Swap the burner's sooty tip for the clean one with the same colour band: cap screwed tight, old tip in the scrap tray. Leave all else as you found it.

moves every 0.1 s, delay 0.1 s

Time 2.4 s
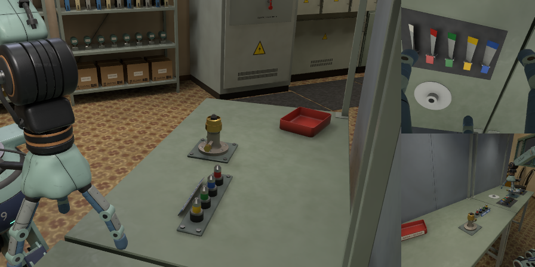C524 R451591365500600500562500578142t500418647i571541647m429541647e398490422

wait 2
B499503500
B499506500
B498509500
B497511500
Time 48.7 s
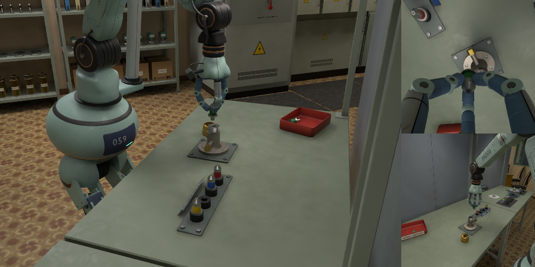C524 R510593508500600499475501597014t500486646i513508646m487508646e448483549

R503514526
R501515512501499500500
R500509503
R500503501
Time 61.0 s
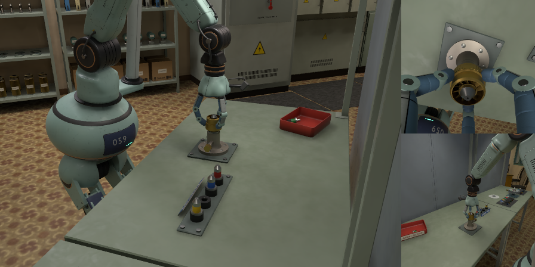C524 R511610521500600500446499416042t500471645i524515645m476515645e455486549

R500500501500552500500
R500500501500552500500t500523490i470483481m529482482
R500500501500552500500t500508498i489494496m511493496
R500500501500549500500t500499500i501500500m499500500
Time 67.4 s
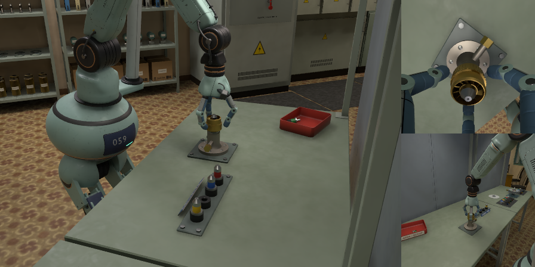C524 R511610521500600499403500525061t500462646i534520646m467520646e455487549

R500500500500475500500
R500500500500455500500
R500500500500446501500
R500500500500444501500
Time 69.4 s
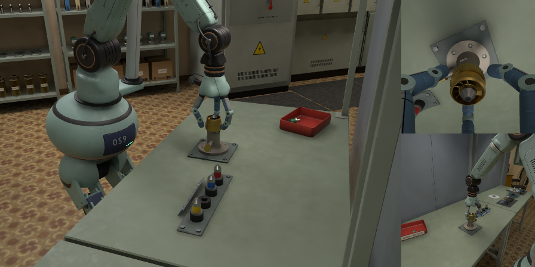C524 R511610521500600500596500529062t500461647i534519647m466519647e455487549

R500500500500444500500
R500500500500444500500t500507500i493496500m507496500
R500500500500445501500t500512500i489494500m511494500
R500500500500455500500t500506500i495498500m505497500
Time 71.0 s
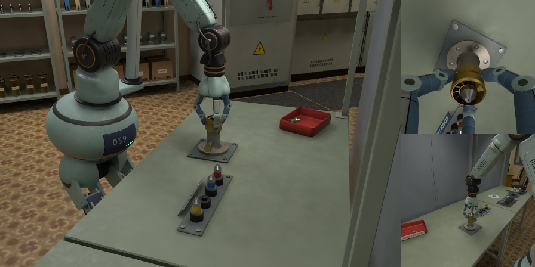C524 R511610521500600500587500450042t500472645i525514646m475515646e455487549

R500500500500555499500
R500500500500556499500
R500500500500555500500
R500500500500556500500
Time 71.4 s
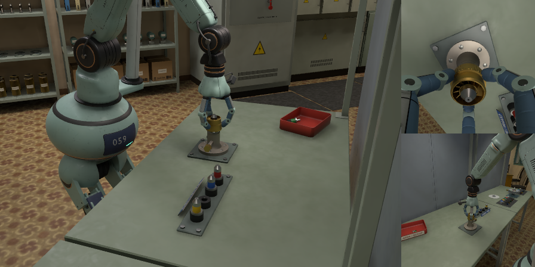C524 R511610521500600500522500402042t500472645i525514646m475515646e455487549

R500500500500555500500
R500500500500556500500
R500500500499556500500
R500500500499555500500m537475472
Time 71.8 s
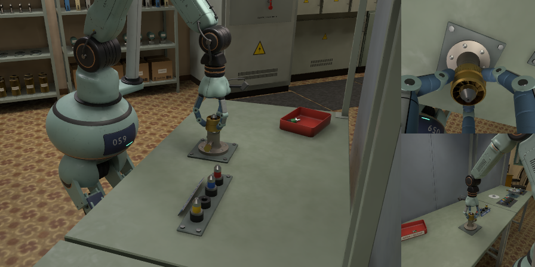C524 R511610521500600500441500419042t500472645i525514646m475515646e455487549

R500500500500555499500
R500500500500556499500t500523490i471483483m528481483
R500500500500556500500t500507498i491495497m509494497
R500500500500550500500t500499500i501501500m499501500
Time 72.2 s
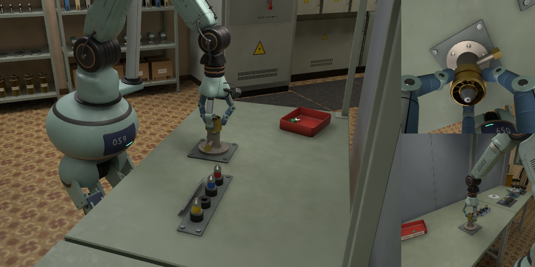C524 R511610521500600500402500479042t500471645i525514646m475515646e455487549

R500500500499530500500t500497500i502502500m497501500
R500500500499511500500t500495500i504503500m495502500
Rt500492500i507504500m493503500
hold
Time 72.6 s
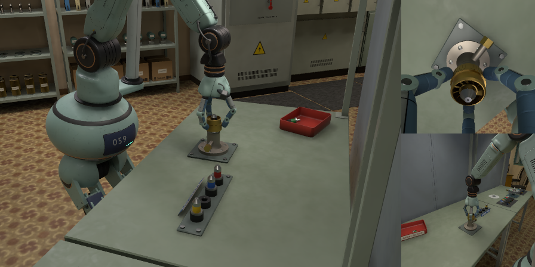C524 R511610521500600499403500526050t500467646i528516646m472517646e455487549

Ri503502500
R500500500500492500500m499500500
R500500500500472500500
R500500500501454501500t500500501
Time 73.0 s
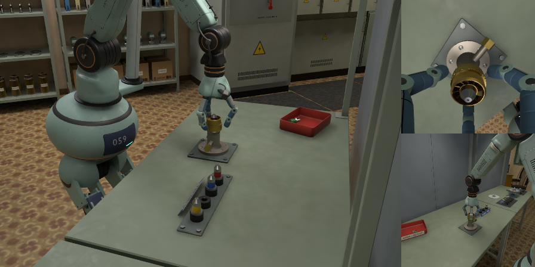C524 R511610521500600499401500516062t500461646i533519646m467520646e455487549

R500500500500446501500
R500500500500444500500
R500500500500444500500
R500500500500445500500
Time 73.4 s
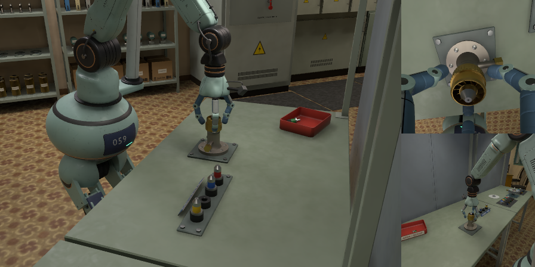C524 R511610521500600499420500440062t500461647i533519646m466520646e455487549

R500500500500444500500
R500500500500445501500
R500500500500445501500
R500500500501444501500
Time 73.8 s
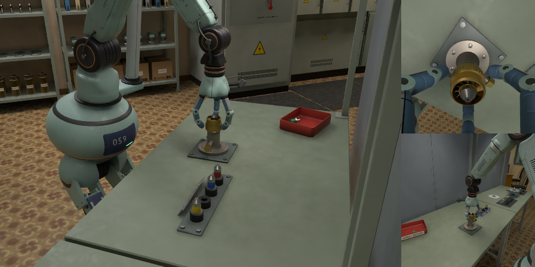C524 R511610521500600499491499400062t500461647i533519646m466520646e455487549

R500500500501445500500
R500500500500445500500
R500500500500444500500
R500500500500444501500
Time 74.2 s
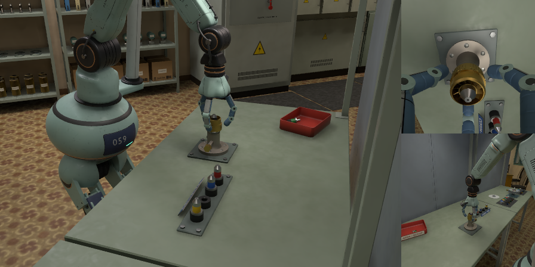C524 R511610521500600500567500426062t500461647i533519646m466520646e455487549

R500500500500444501500
R500500500500444500500
R500500500500445500500
R500500500500445500500
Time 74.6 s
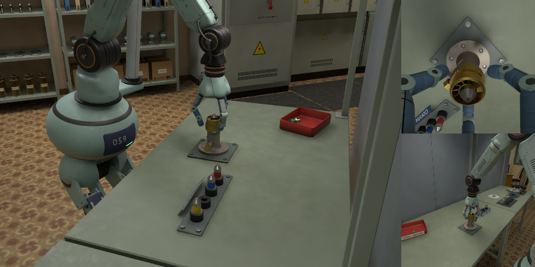C524 R511610521500600500600500491062t500461647i533519646m466520646e455487549

R500500500500444501500
R500500500500444501500
R500500500500444500500
R500500500500445500500
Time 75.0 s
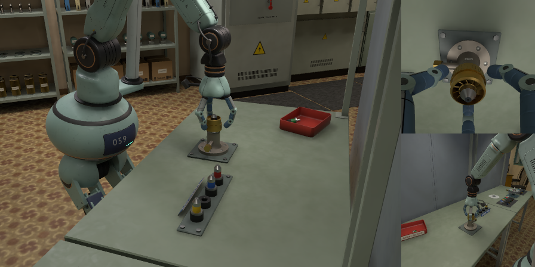C524 R511610521500600500565500576062t500461647i533519646m466520646e455487549

R500500500500446501500
R500500500500444501500t500509500i493496500m506496500
R500500500500444500500t500512500i490494500m510494500
R500500500500459500500t500511499i490494500m510494500
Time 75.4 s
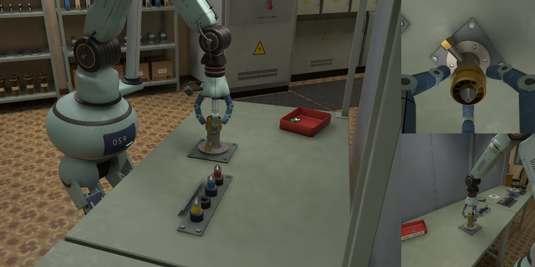C524 R511610521500600500488500599054t500466647i530518646m469518646e455487549

R500500500500499500500t500506498i493496498m507496498
R500501500500536500500t500519491i478486488m522488489
R500501500500552500500t500531484i464479476m535479477
R500500500500554500500t500533482i461477472m537478473
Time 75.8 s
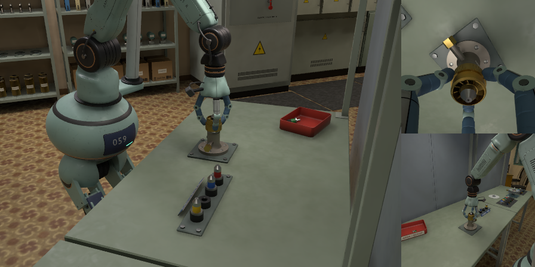C524 R511610521500600500501500600043t500471646i526515646m475515646e455487549

R500500501500554499500
R500500501500554499500m536478474
R500500501500554500500
R500500501500554500500
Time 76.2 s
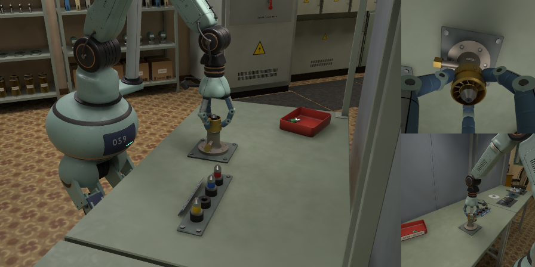C524 R511610521500600500573500569042t500472645i525515646m475515645e455487549

R500500501500554499500
R500500500500553499500
R500500500500554499500
R501500500500554500500
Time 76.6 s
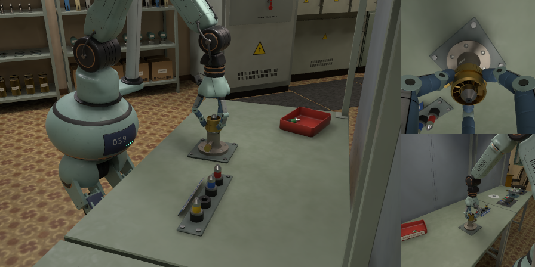C524 R511610521500600500600500495042t500472645i525515646m475515645e455487549

R501500500500555500500
R501500500499554499500
R500500500499553499500
R501500500500553500500
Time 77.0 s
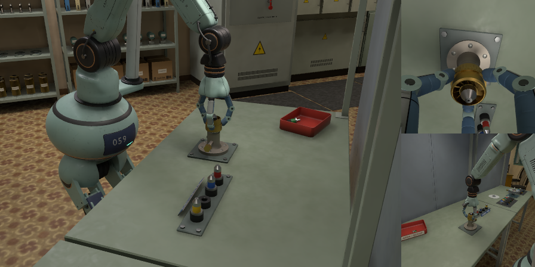C524 R511610521500600500565500424042t500472645i525515646m475515645e455487549

R501500500500554500500
R500500500499554500500
R500500500499554500500
R500500500499547500500
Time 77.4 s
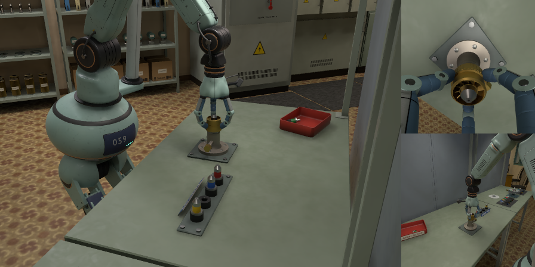C524 R511611521500600500500500400042t500472645i525515646m475515645e456487549

R500500499499527500500
R500500499500509500500
hold
Rt500531484m535475474
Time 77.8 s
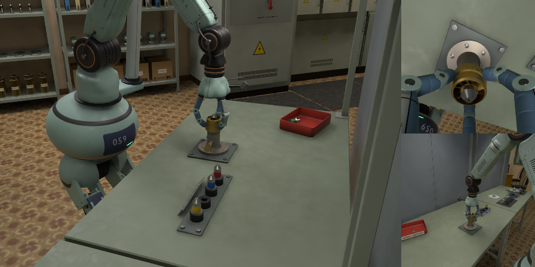C524 R511611521500600500457500410042t500472645i526514646m476516645e455487549

R500500499499506500500
R500500499499525500500
R500500499500541500500
R501500499500548500500t500531484i460481472m533474474
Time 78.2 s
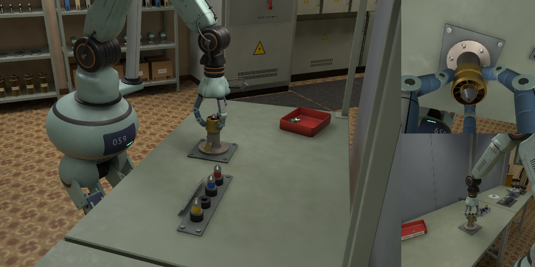C524 R511611522500600500443500418042t500472645i527513646m477517645e455487549

R501500499499548500500
R501500498499545500500i457485472m529471475
R500500499500539500500i456487473m528468475
R500500499500523500500i455491473m526464475
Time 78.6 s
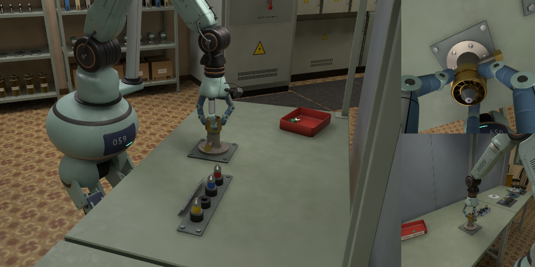C524 R511611521501600500402500478042t500472645i529507645m481522645e455487549

R500500499500508501500i455491473m526463474
Ri455492473m526462474
hold
R500500500500503500500t501531484i455493473m527462473
